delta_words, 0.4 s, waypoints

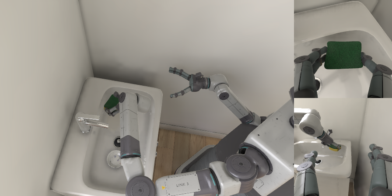R 216 947 603, -100 7 1, 1 -5 100, 126, tips 0 -75 146, 12 74 147, -12 74 147. L -76 1071 529, -55 76 34, 53 0 85, 76, tips 0 49 146, 12 -44 147, -12 -45 147. Camera 1913, 8 88 47, 100 -9 0

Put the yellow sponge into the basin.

R right 0 tipaway 0 L right 33 down 73 near 46 cw 13 close 16t500496500i500503500m500504500
